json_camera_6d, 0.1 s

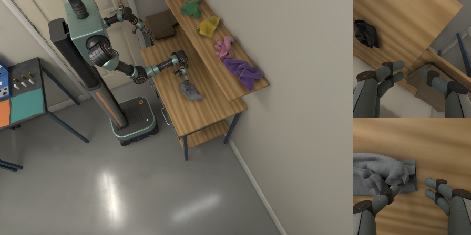R 56 -302 1587, 9 47 88, -55 -71 44, 45, tips 0 -32 145, 12 31 147, -12 31 147. L -238 -701 1695, 55 32 77, -66 -40 63, 28, tips 0 23 145, 12 -22 146, -12 -22 146. Base. Camera 2148, -6 -44 -90
{"right": {"position": [0.056, -0.302, 1.587], "rotation": [-0.832, 0.519, -0.198, -0.548, -0.711, 0.440], "gripper": 0.045, "thumb": [0.000, -0.032, 0.145], "index": [0.012, 0.031, 0.147], "middle": [-0.012, 0.031, 0.147]}, "left": {"position": [-0.238, -0.701, 1.695], "rotation": [-0.507, 0.862, 0.006, -0.664, -0.396, 0.634], "gripper": 0.028, "thumb": [0.000, 0.023, 0.145], "index": [0.012, -0.022, 0.146], "middle": [-0.012, -0.022, 0.146]}, "base": [0.000, 0.000, 0.000]}

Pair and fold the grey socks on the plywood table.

{"right": {"position": [0.056, -0.304, 1.587], "rotation": [-0.832, 0.518, -0.200, -0.550, -0.717, 0.429], "gripper": 0.045, "thumb": [0.000, -0.032, 0.145], "index": [0.012, 0.031, 0.147], "middle": [-0.012, 0.031, 0.147]}, "left": {"position": [-0.239, -0.701, 1.695], "rotation": [-0.507, 0.862, 0.007, -0.665, -0.396, 0.633], "gripper": 0.028, "thumb": [0.000, 0.023, 0.145], "index": [0.012, -0.023, 0.146], "middle": [-0.012, -0.023, 0.146]}, "base": [0.000, 0.000, 0.000]}
